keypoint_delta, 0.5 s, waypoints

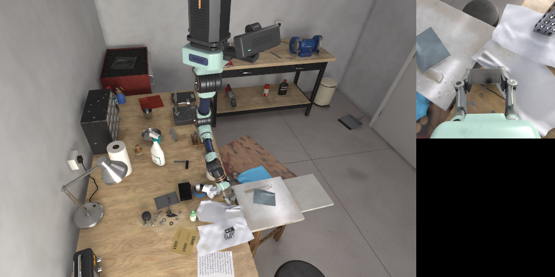R 158 1281 864, 47 75 -46, -70 0 -71, 50. Base. Camera 1334, 1 68 74, 100 -1 0

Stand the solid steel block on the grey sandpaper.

R513444501495501502513501511 B500500500
